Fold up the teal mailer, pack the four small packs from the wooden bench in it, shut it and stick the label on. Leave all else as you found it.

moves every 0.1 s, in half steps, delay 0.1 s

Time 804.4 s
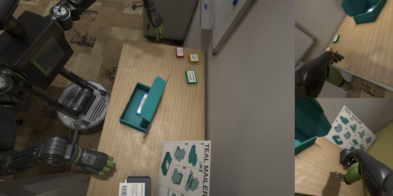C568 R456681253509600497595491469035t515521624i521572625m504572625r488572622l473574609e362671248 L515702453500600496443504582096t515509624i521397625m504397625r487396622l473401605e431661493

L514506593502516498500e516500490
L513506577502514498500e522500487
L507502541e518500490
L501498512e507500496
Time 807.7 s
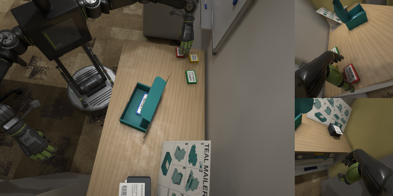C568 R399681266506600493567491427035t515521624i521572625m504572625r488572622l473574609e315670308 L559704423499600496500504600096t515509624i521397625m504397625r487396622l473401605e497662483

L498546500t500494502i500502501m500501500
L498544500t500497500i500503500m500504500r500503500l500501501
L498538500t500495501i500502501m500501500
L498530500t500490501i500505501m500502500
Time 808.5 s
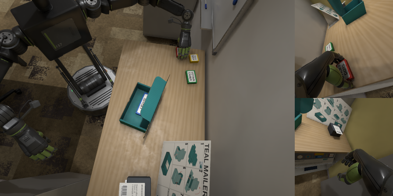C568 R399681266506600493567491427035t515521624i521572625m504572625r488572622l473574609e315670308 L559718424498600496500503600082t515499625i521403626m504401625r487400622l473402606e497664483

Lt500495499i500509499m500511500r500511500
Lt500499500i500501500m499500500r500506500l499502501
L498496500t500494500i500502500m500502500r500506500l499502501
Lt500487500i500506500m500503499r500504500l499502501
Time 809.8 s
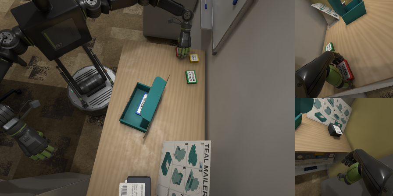C568 R399681266506600493567491427035t515521624i521572625m504572625r488572622l473574609e315670308 L559718423498600497500503600069t516495625i521410625m504410625r487410622l472413609e497664483

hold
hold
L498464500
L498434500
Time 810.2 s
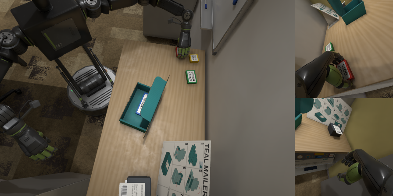C568 R399681266506600493567491427035t515521624i521572625m504572625r488572622l473574609e315670308 L559717423498600497500503600069t516495625i521410625m504410625r487410622l472413609e497664483

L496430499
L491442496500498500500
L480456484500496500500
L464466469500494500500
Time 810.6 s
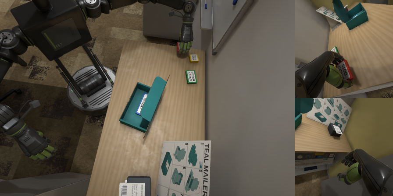C568 R399681266506600493567491427035t515521624i521572625m504572625r488572622l473574609e315670308 L557703422499600496498504600069t516495625i521410625m504410625r487410622l472413609e496661485

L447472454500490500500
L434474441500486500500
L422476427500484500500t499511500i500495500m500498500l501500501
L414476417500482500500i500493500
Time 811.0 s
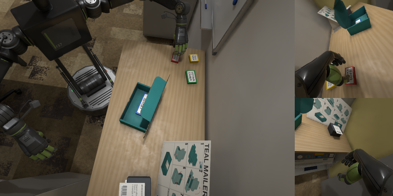C568 R399681266506600493567491427035t515521624i521572625m504572625r488572622l473574609e315670308 L546698411499600497490503599044t516477624i521420625m504416625r487413622l472413609e495660488

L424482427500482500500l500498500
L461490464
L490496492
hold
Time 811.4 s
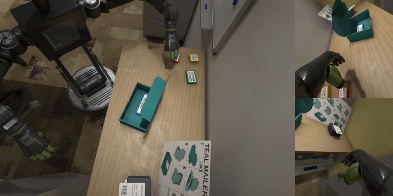C568 R398681266506600493567491427035t515521624i521572625m504572625r488572622l473574609e315670308 L534696399500600497480503598064t514492625i521413625m504413625r487413622l472411609e495660488

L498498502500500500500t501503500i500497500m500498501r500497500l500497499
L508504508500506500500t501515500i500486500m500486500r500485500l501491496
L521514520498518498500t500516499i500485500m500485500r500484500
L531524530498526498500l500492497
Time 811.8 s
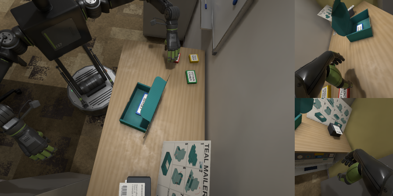C568 R398681266506600493567491427035t515521624i521572625m504572625r488572622l473574609e315670308 L536697400499600497484503599084t515502625i521403626m504404626r487403622l473407608e495660488

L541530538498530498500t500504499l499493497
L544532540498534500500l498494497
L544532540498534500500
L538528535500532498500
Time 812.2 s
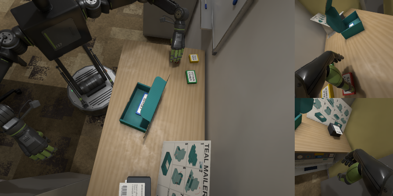C568 R399681266506600493567491427035t515521624i521572625m504572625r488572622l473574609e315670308 L545704408499600495508505600096t515509624i521397625m504398625r487397622l472400605e496662486

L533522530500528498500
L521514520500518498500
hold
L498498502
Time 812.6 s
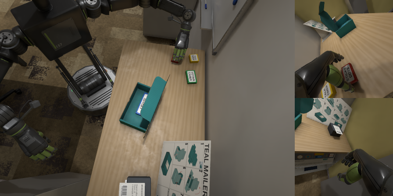C568 R399681266506600493567491427035t515521624i521572625m504572625r488572622l473574609e315670308 L551709413498600494525506597096t515509624i521397625m504397625r487397622l472401605e499665479

hold
Lt500498500i500501500m500502500r500501500l500498499
L498514500500502500500t500495501i500501500m500501500r500502500
L500534500500506500500t500497501i500499500m500501500r500501500l500501500
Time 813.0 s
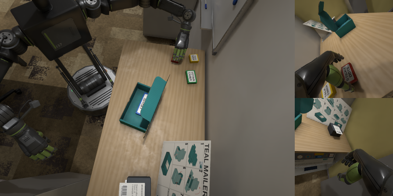C568 R398681266506600493567491427035t515521624i521572625m504572625r488572622l473574609e315670308 L551710413499600495525505597093t515507624i521399625m504399625r487398622l472400605e499665478

L500542500t500496501i500501500m500501500r500504500
L498538500t500490501i500505501m500503500
L496522501t500483502i500509502m500505501
Lt500503499i500499500m500501500
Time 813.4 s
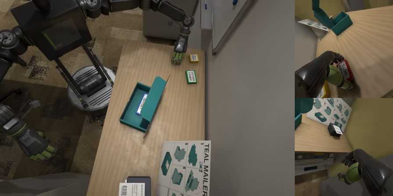C568 R399681266506600493567491427035t515521624i521572625m504572625r488572622l473574609e315670308 L551718413498600495527505596082t515499626i521403626m504401625r488401622l473405607e499667477

Lt500498500i500501500m500502500r500505500l499500500
Lt501492501i500504500m500503500
Lt501482501i500510501m500505500
Li500508500m500505500r500502500l499499500
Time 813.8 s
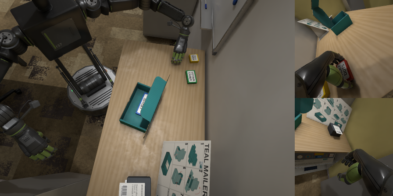C568 R398681266506600493567491427035t515521624i521572625m504572625r488572622l473574609e315670308 L551718413499600495527505596075t515496626i521408627m504405626r488406622l473407608e499667477

Lt501485500i500506500
Lt501486499i500507500m500503500r500502500l500499500
Lt501486499i500508500m500503500r500503500l500501500
Lt501485499m500504500
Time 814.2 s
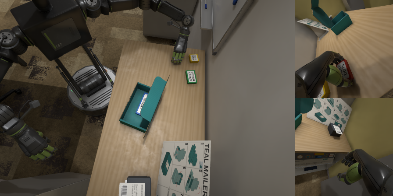C568 R399681266506600493567491427035t515521624i521572625m504572625r488572622l473574609e315670308 L551718414499600496527505596071t515494626i521409626m504407625r488407622l473408608e499667477

Lt501484499i500509500m500504500l500501500
Lt501483499m500505500l499500500
Li499510500r500502500l499499500
L498492500t501482498
L498464500t501481498r500502500l500499500
